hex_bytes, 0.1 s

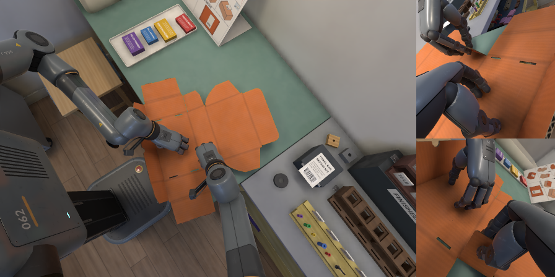R 33 754 103, 9 100 1, -37 3 93, 0, tips 16 32 122, 24 49 124, 6 45 123, -13 47 120. L -93 796 150, 0 100 0, -97 0 23, 50, tips 18 -12 123, 26 -78 124, 6 -79 124, -16 -81 121. Base. Camera 1595, 5 97 23, 100 -6 0

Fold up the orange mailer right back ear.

8088008407FB80A7FBFFF800800800800800800800800800800800800800800800800800800A1A800800800800800800800800800800800800800800800
